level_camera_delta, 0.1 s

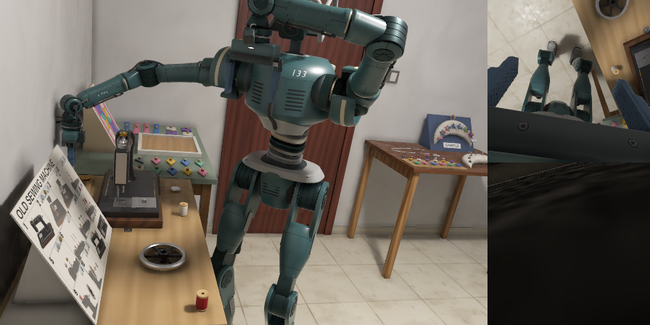R -553 542 1395, 0 100 0, -22 0 98, 16. L 35 155 1006, 0 100 0, -89 0 46, 110. Base. Camera 641, 4 32 95, 99 -13 0

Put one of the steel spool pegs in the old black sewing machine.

R498508499500500500500 L500500500 B500500500
